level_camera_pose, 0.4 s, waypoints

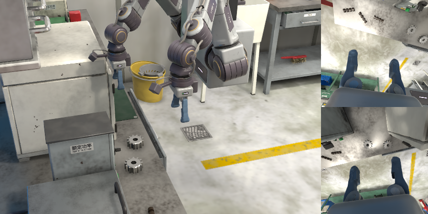R -149 688 1342, 0 100 0, -29 0 96, 72. L 59 624 1032, 0 100 0, -28 0 96, 72. Base. Camera 1865, 0 51 86, 100 0 0
R463672586500600500471500596072 L515656508500600500472500596072 B500500500

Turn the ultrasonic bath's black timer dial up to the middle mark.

B436479500
